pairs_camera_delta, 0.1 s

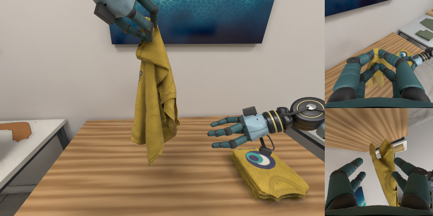R 168 81 447, -84 30 45, -40 21 -89, 66, tips 19 -42 131, 19 40 132, -19 40 132, -19 -40 132. L -33 -188 337, 51 13 85, 81 28 -52, 0, tips 19 5 132, 19 -9 132, -19 -4 131, -19 5 131. Base. Head 3 27. Camera 568, 0 -89 -46

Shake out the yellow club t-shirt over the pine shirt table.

R: position x=-3 y=+0 z=+3 rotation rx=+6.4 ry=-8.8 rz=+1.7 grip=+1 thumb thumb_x=+0 thumb_y=+1 thumb_z=+0 index index_x=+0 index_y=+2 index_z=+0 middle middle_x=+0 middle_y=+2 middle_z=+0 ring ring_x=+0 ring_y=-2 ring_z=+0 | L: position x=+0 y=+0 z=+0 rotation rx=+0.0 ry=+0.0 rz=+0.0 thumb thumb_x=+0 thumb_y=-29 thumb_z=-19 index index_x=+0 index_y=+41 index_z=-31 middle middle_x=+0 middle_y=+37 middle_z=-31 ring ring_x=+0 ring_y=-37 ring_z=-30 | head pan=+0.0 tilt=+0.2
